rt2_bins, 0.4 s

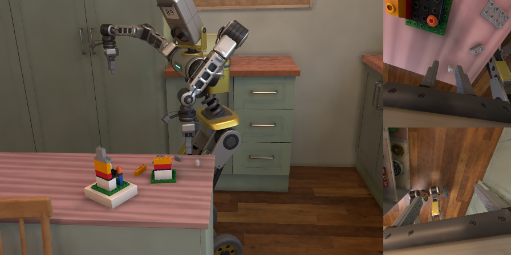R 389 -309 254, 0 0 -100, 0 -100 0, 110. L 212 445 84, 0 0 -100, -24 -97 0, 35. Base. Camera 635 1824 725, -28 -89 -36, -95 31 -3

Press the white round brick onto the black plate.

0 128 128 128 128 128 128 0 100 120 104 128 129 132 173 128 128 128
